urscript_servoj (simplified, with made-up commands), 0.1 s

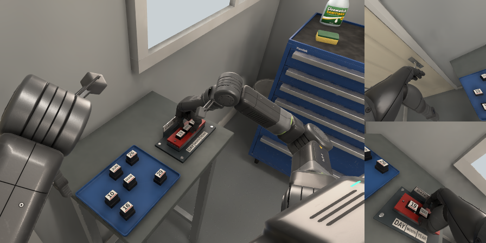R joints -9 69 42 119 65 -86 26, 402 -489 50, 1 0 -100, 97 -23 1, 14, tips 15 26 123, 15 66 125, 7 44 71, -10 40 63, -21 40 57. L joints 123 6 -73 79 74 -103 69, 516 -46 269, 0 0 -100, -100 0 0, 96, tips 15 12 123, 21 -106 124, 4 -106 125, -13 -107 122, -28 -104 102. Torso joints 189. Camera 211 113 662, 24 -69 -68, -92 -38 6
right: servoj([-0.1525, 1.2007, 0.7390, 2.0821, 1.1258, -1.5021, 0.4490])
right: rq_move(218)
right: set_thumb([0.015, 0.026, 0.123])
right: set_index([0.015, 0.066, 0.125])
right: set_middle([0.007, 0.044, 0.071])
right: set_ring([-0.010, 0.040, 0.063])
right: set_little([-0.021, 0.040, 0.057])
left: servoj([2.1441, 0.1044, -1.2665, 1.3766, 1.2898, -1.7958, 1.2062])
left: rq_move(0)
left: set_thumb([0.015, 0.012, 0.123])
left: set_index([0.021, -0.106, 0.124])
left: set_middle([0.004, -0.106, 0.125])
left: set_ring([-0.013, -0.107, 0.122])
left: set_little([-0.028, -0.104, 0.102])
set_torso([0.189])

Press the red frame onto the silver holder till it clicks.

right: servoj([-0.1692, 1.1751, 0.7189, 2.0803, 1.1033, -1.4835, 0.4376])
right: rq_move(255)
right: set_thumb([0.016, 0.030, 0.123])
right: set_index([0.016, 0.061, 0.124])
right: set_middle([0.007, 0.044, 0.068])
right: set_ring([-0.010, 0.040, 0.060])
right: set_little([-0.020, 0.040, 0.056])
left: servoj([2.1475, 0.0980, -1.2668, 1.3671, 1.2894, -1.7961, 1.2027])
set_torso([0.188])
